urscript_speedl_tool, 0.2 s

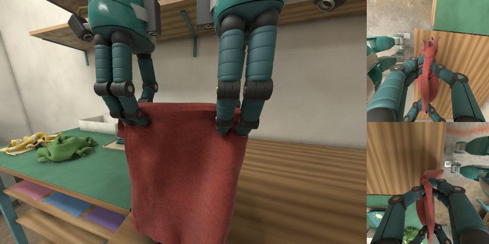R 61 35 148, 2 100 5, -26 5 -96, 0, tips 0 -8 144, 12 8 147, -12 9 147. L -68 33 184, 1 100 5, 26 -5 97, 3, tips 0 11 145, 12 -9 147, -12 -9 147. Base. Head 17 14. Camera 285, 0 24 97, 100 0 0

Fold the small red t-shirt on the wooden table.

speedl(in_tool([0.000, 0.000, 0.000, 0.00, 0.00, 0.00]), a=5) # right
rq_move(255) # right
set_thumb([0.000, 0.000, 0.000]) # right
set_index([0.000, 0.000, 0.000]) # right
set_middle([0.000, 0.000, 0.000]) # right
speedl(in_tool([0.000, 0.000, 0.000, 0.00, 0.00, 0.00]), a=5) # left
rq_move(255) # left
set_thumb([0.000, 0.000, 0.000]) # left
set_index([0.000, 0.000, 0.000]) # left
set_middle([0.000, 0.000, 0.000]) # left
set_base([0.015, -0.015, 0.00])
set_head([0.00, 0.00])
